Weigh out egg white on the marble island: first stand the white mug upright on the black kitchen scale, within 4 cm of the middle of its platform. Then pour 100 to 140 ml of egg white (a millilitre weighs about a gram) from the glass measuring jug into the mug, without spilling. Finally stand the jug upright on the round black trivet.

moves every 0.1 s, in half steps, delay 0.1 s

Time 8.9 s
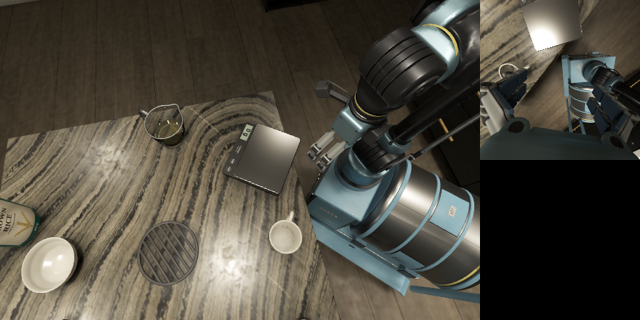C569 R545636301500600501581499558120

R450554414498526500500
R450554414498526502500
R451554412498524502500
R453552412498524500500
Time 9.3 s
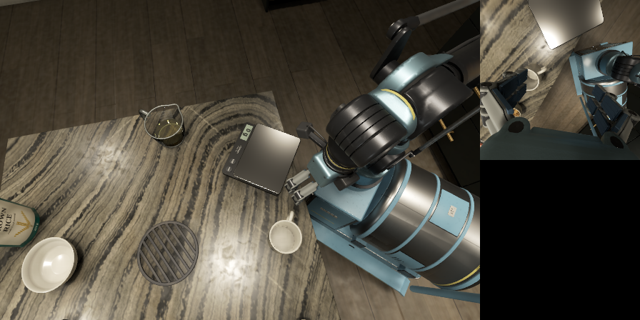C569 R535647284500600501590500543120

R450552414498524500500
R450552414498524500500
R457558423498522502500
R465564436498518500500
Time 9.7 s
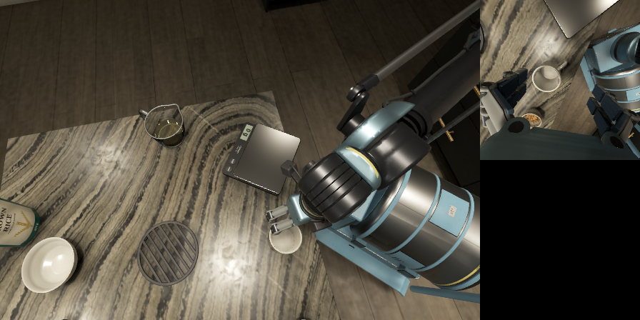C569 R525659267500600501596500527120

R478560458498512500500
R487548478
R497528491
hold
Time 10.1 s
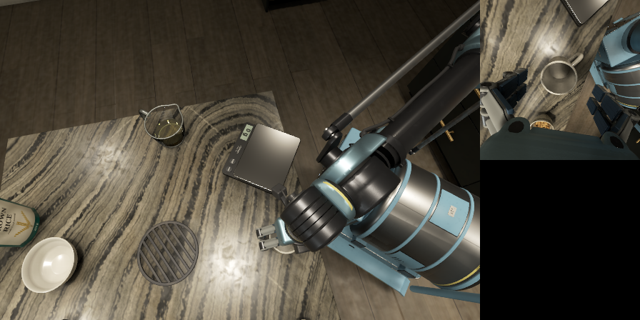C569 R522669261500600500598499522120

R502500498
hold
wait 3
R505498497
hold
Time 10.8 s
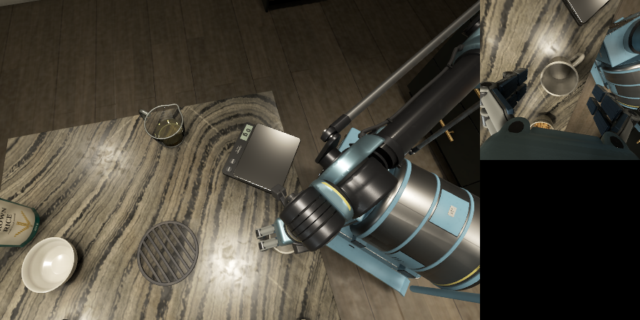C569 R522669261500600500598500522120

hold
R502498498
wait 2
R502510498
R500522498
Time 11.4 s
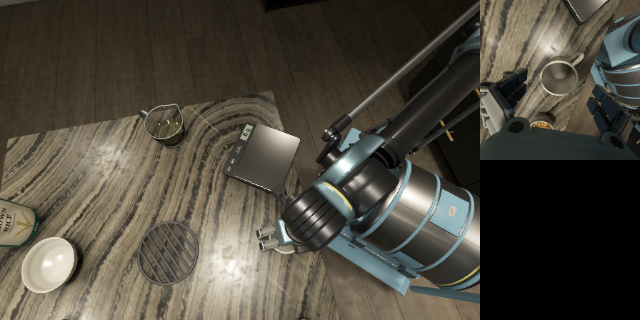C569 R523669261500600500598500522120

R500536498
R500546498
R500552498
R500552498
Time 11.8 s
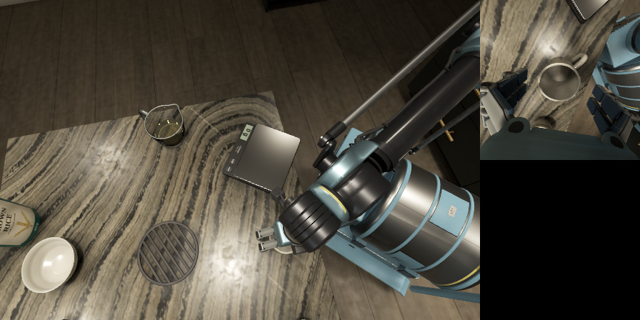C569 R522677261500600500598500522120

R500542498
R500528498
R500514498
R502504498
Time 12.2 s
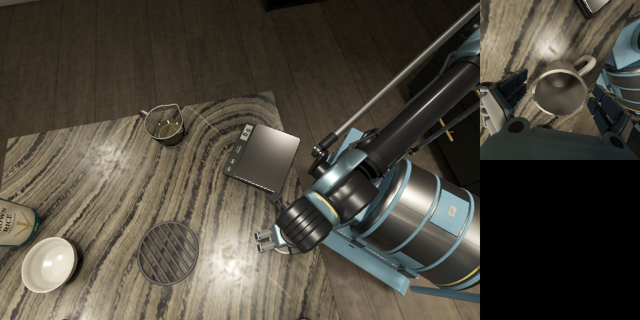C569 R522684261500600500598500522120

hold
R502498498500500500460
R502498498500500500460
R502498498500500500460
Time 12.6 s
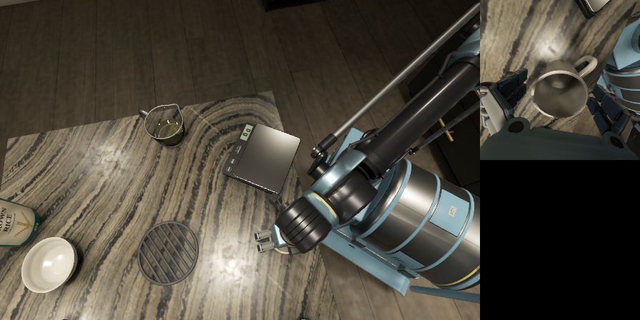C569 R522685261500600500598500522116

R502498498500500502460
R502498498500500502460
R502500498500502500490
R502500498502502500490
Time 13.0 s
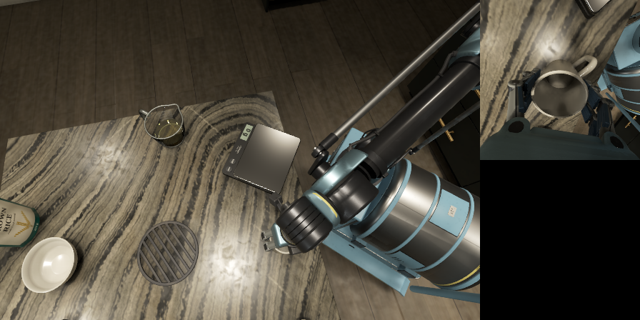C569 R522685261500600500598500522083

R502500498500500500490
hold
hold
R502500498502500500500
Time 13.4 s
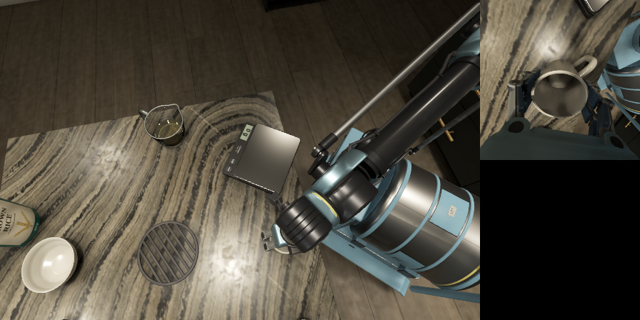C569 R522685261500600499598500522083

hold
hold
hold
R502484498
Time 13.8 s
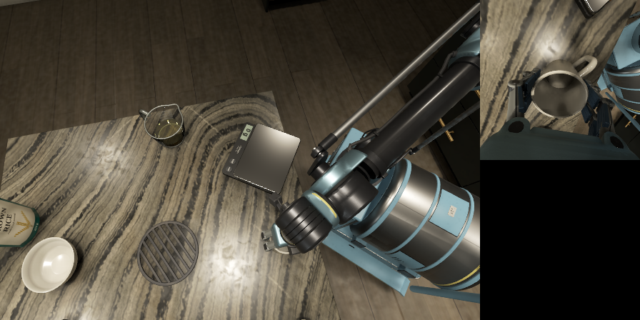C569 R522685261500600500598500522083

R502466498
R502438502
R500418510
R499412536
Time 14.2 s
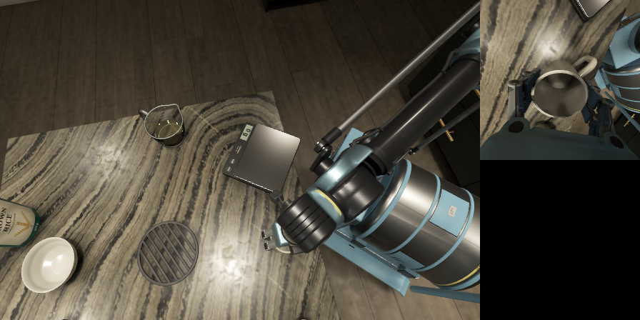C569 R522675262500600500598500522084

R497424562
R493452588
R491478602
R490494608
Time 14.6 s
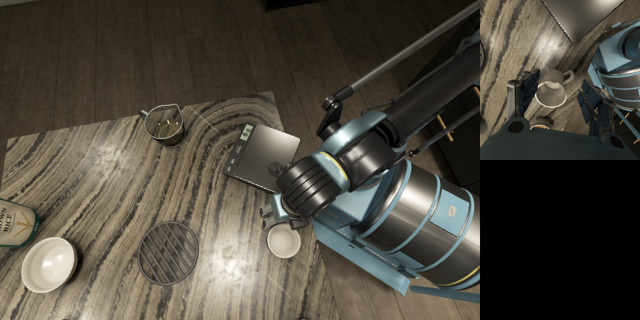C569 R520664278500600499598500522084

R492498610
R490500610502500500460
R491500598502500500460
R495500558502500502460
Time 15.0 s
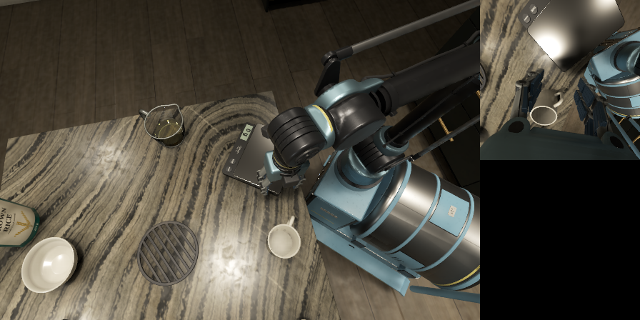C569 R517664299501600499598499522052

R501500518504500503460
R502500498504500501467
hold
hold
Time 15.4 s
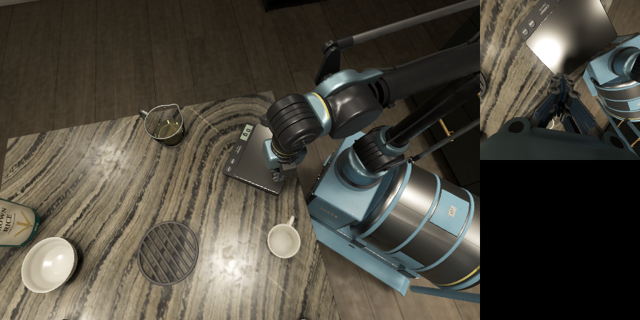C569 R517664302500600500598500522000

R504498484500500500540
R505496466500500500540
R507494438500502500540
R506494418500502500540
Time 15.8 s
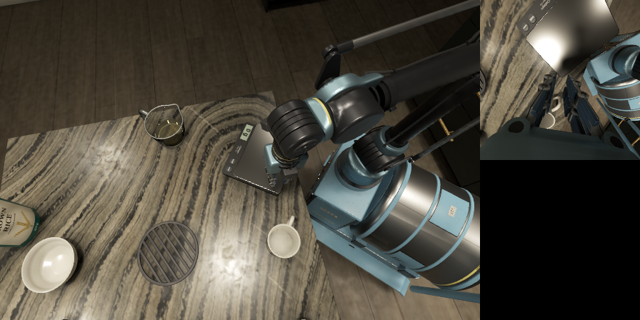C569 R518664296500600500598500521040

R509494400500502500540
R510494392500502500540
R511494388498502500540
R508496390498502500528
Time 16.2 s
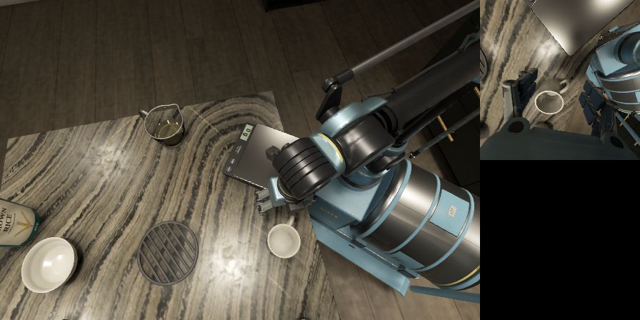C569 R520662275500600501598500520106

R509508402498502500500
R506524418498502500500
R505534450
R504532476
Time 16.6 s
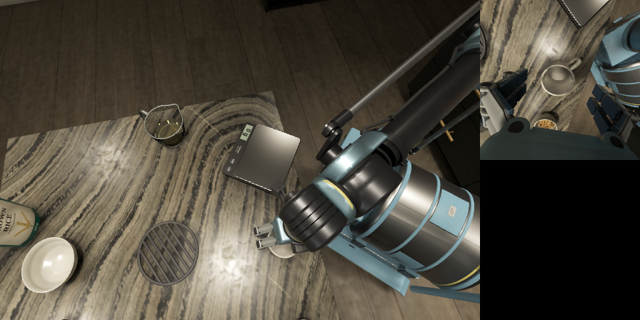C569 R521666259500600501598500519120

R503520494
hold
hold
hold
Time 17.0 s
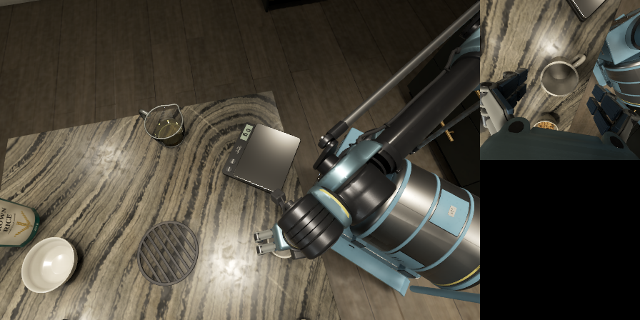C569 R521669259500600500598500519120

R502510498
R502524498
R500540498
R500550498
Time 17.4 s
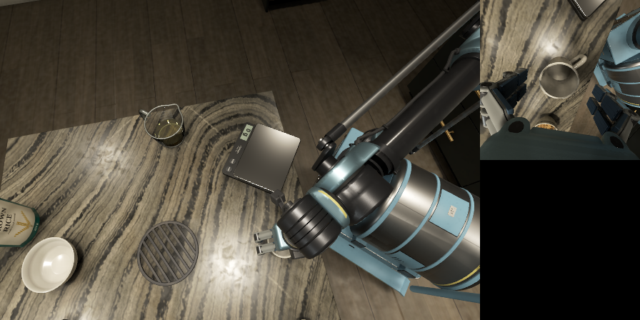C569 R521674259500600500598500519120

R501554496
R503552496
R502544498
R502532498
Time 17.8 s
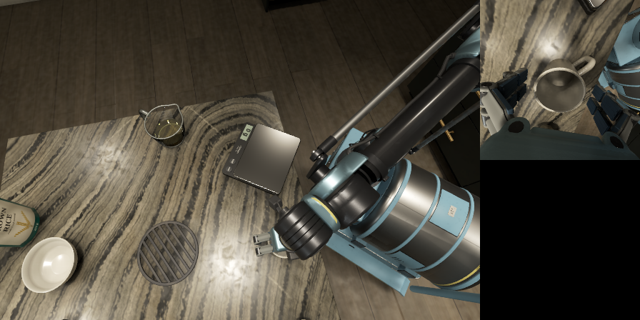C569 R521684258500600500598500519120

R502516498
hold
hold
R502498498500500500460
R502498498500500500460
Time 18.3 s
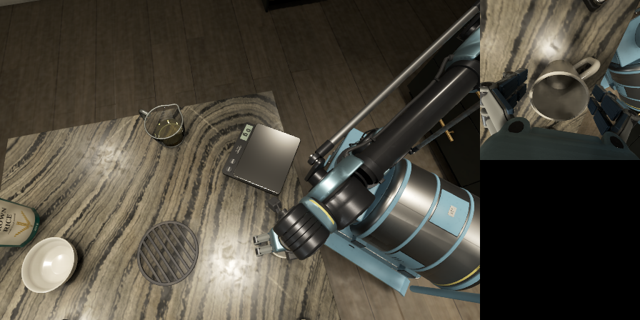C569 R521687258500600500598500519120

R502498498500500500460
R502498498500500500460
R502498498500500500460
R502500498500500500490
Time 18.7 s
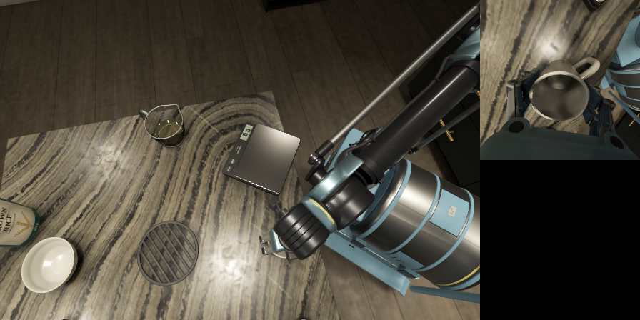C569 R521686258500600500598500519082

R502500498500500500490
R502500498500500500490
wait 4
R502484498
R502464500
R501436504
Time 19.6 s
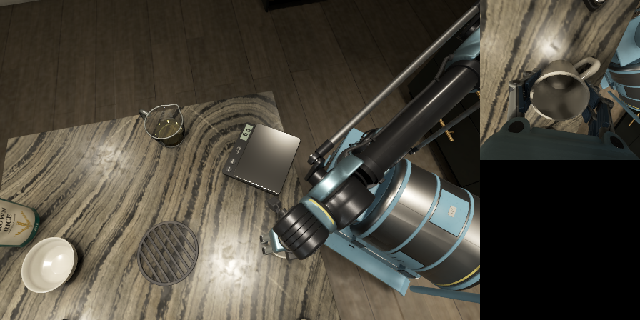C569 R521685258500600500598500519082

R500414512
R498412538
R498426568
R496454592
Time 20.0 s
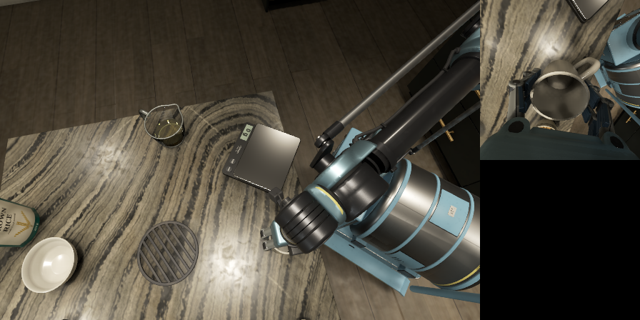C569 R520669264500600499598500519082

R494476604
R492492610
R491496612
R491498612
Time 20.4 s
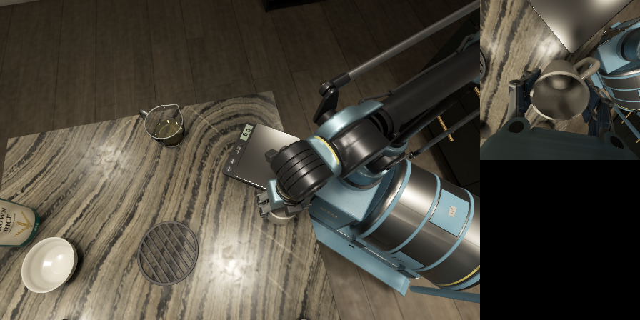C569 R518665285501600498598500519082

R493498612
R493498612
R493500612
R492504606
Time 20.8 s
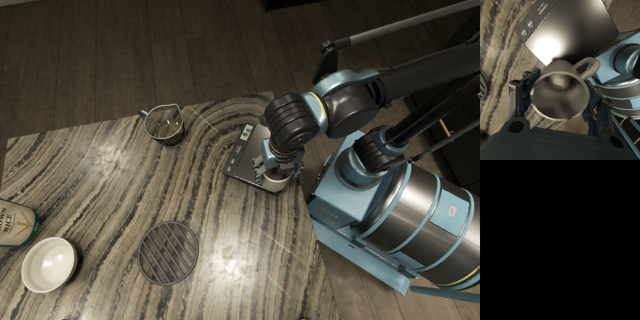C569 R516665308501600498598500519082

R494510592504502501500
R497518560
R498524528
R499518506
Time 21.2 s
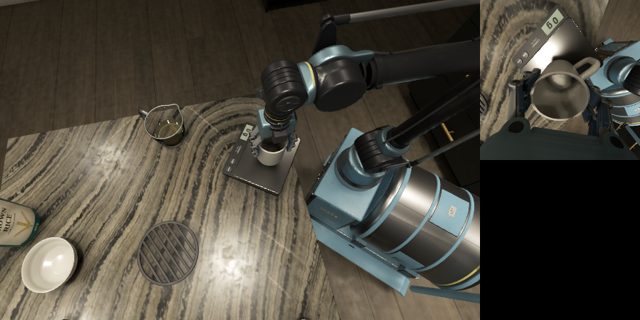C569 R514668324500600499598500518082

hold
hold
hold
R502504498
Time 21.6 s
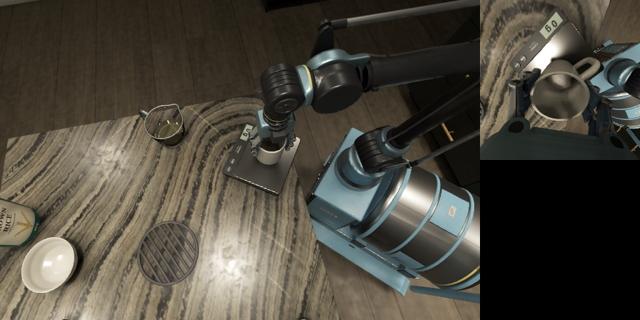C569 R514670324500600500598500518082

R502512498
R502520498
R500520498
R500518498
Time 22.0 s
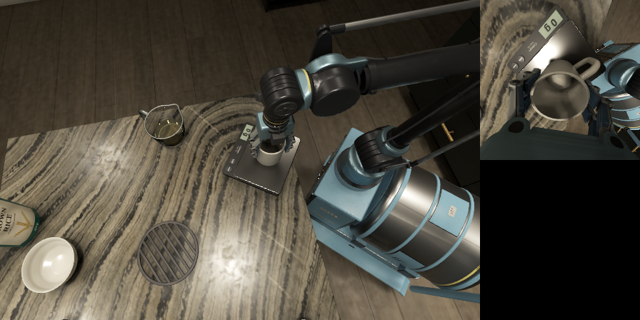C569 R514674324500600500598500518082

R502514498
R502506498
R502500498
hold
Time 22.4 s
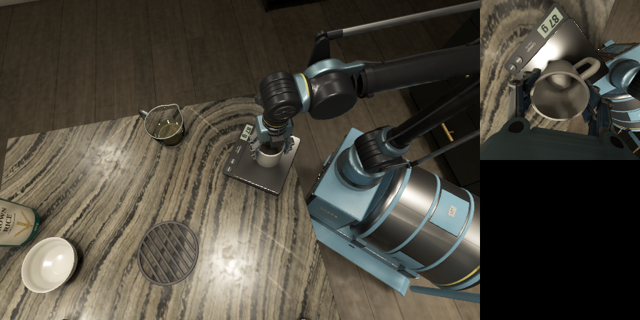C569 R514677324500600500598500518082

hold
R503500496502500500538
hold
hold
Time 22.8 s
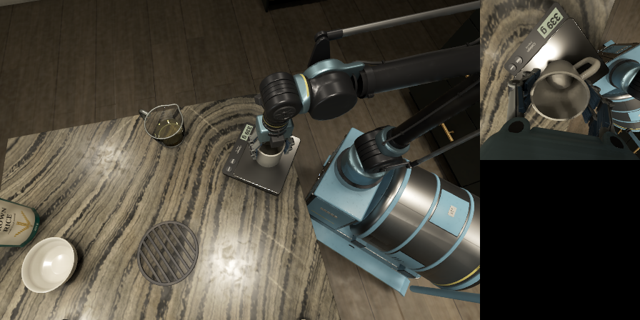C569 R514677324500600500598500518098

hold
hold
hold
hold
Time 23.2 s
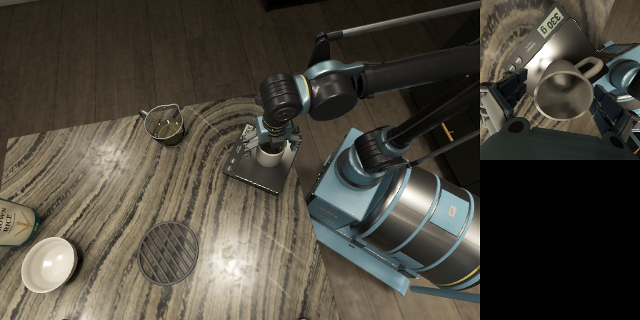C569 R514677324500600500598500518120

hold
R502482498
R502464498
R500436498
R496418499502498502500
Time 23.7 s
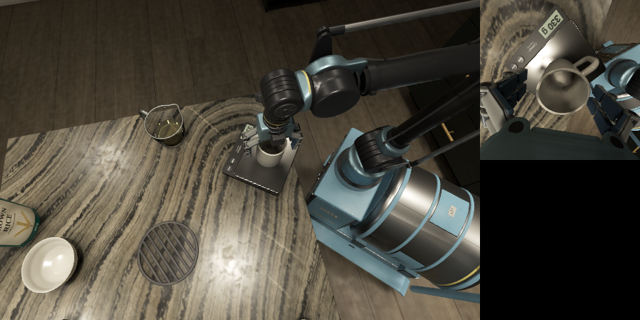C569 R514670324500600500598500518120

R476410498510496503500
R454418497517496507500
R428448493527494508500
R416480493533492511500
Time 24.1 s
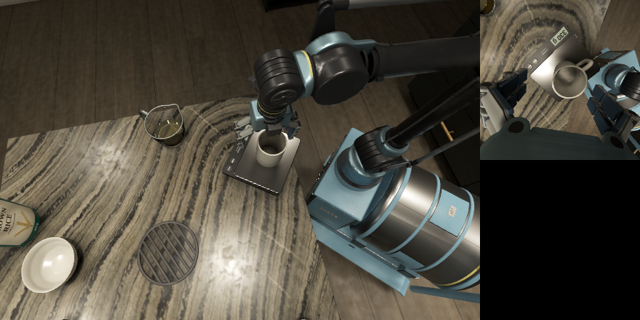C569 R506655324496599511598501521120

R404506494537492512500
R404514494536492514500
R404516494536490514500
R406516494536490514500
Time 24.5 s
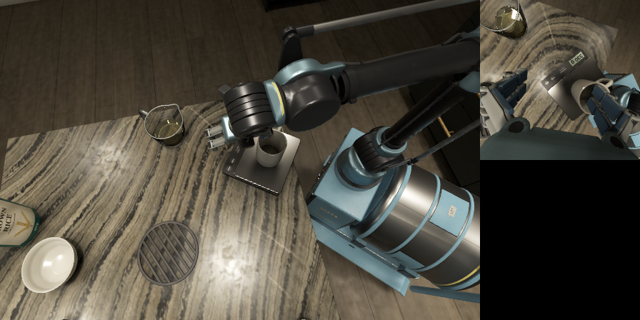C569 R488656323488594531596503526120

R406516494537492512500
R406516494537492512500
R406518494536490514500
R408520494536490514500
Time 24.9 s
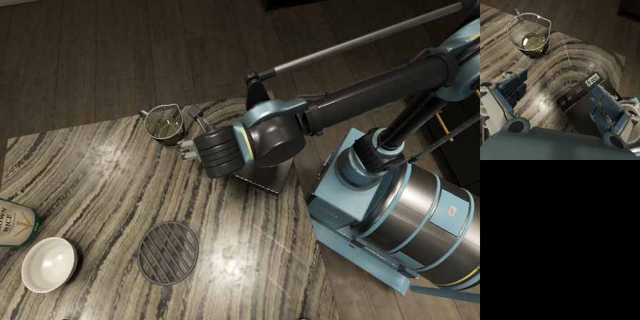C569 R467660322477581554594504534120

R411526497536490514500
R419536498536490514500
R433554504536490514500
R444568508537492512500
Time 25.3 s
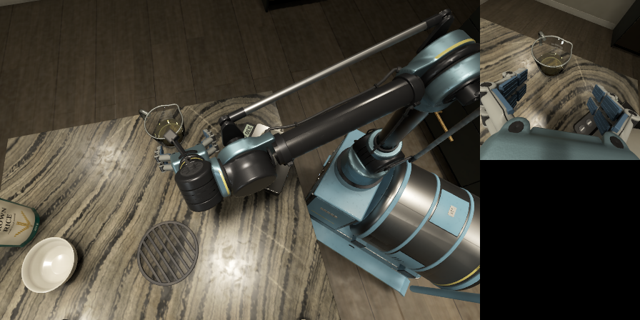C569 R450667322466563570591503541120

R460578512535492511500
R476582513529492510500
R490566511521494507500
R495546507514498504500
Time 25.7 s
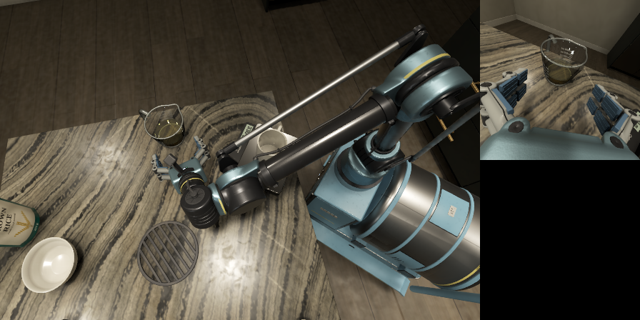C569 R444683325459545579589500546120

R499520504
R502506500
R502498498
hold
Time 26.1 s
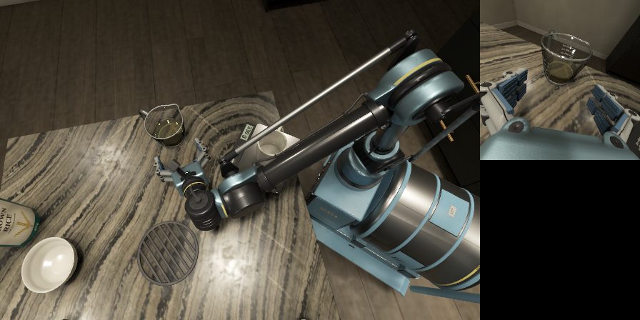C569 R444686325459542581589500546120

hold
R499502508
R493506519500498502500
R487512534
R483516544
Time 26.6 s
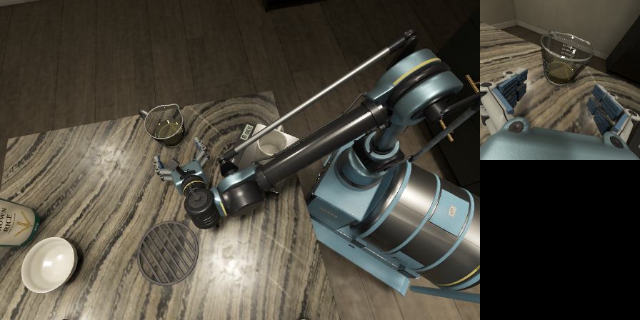C569 R443687328458542580589500546120

R478516551
R478514555
R478508551
R479504547
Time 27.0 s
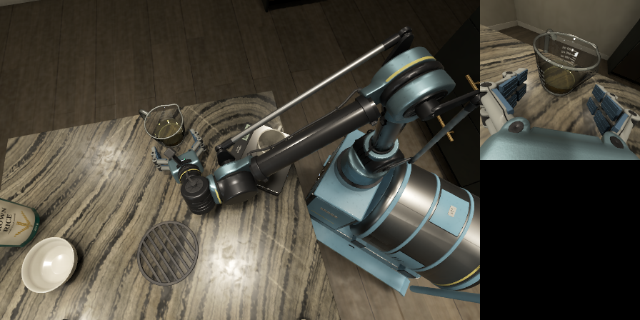C569 R438690339458542580589500547120

R479500543
R480500541
R485500534
R488500525
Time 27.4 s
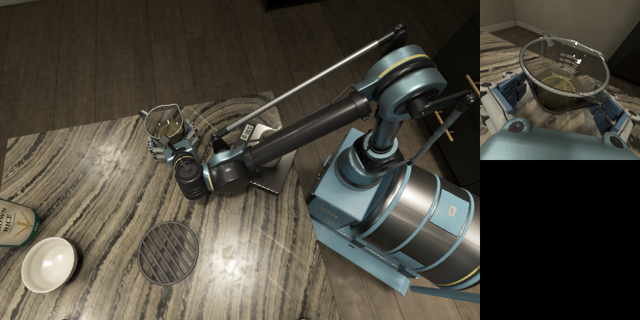C569 R433691348458542580588500547120

hold
hold
hold
R502498498500498500460
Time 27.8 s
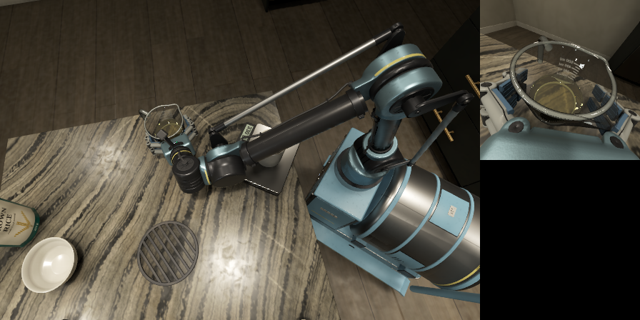C569 R432691350458542580588500547120

R502498498500498500460
R502496500500500500460
R502498500500502500490
R502498500500502498490
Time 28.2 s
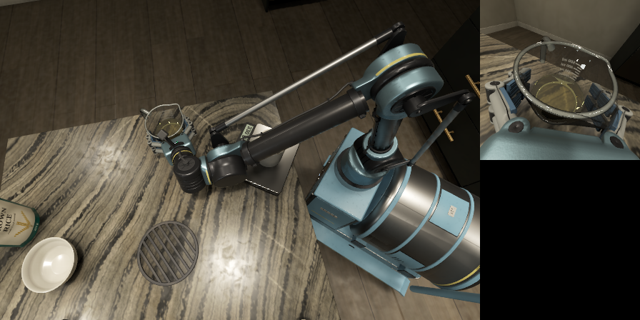C569 R432691350457542580588501547111

R502498498500500498490
hold
hold
hold
